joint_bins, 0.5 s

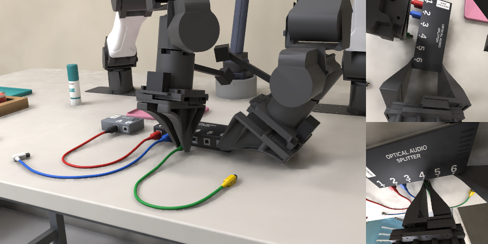R joints 46 57 43 72 100 51, 403 65 15, 22 -2 -98, 10 99 0, 9. L joints 8 18 123 38 55 94, 348 125 17, -6 -57 -82, -100 9 1, 60. Camera 991 379 256, -84 -45 -29, -46 89 -4

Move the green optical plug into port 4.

128 126 130 127 128 128 0 128 128 128 128 128 128 168
